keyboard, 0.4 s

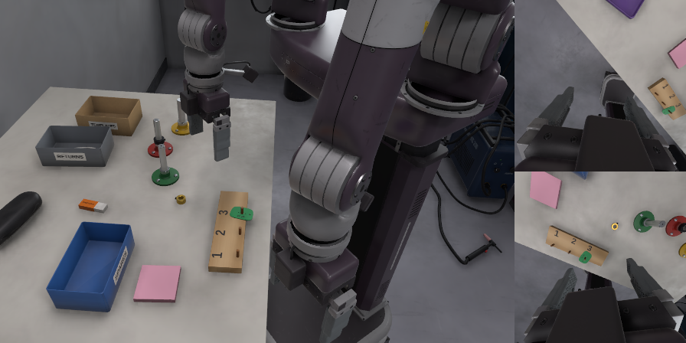R -80 470 660, 0 100 0, -56 0 83, 94. L 80 469 299, 0 100 0, -56 0 83, 94. Base. Camera 1465, 2 64 77, 100 -4 0

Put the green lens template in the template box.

R> d1 s1 L> d1 s1 B 1 -1 0.2
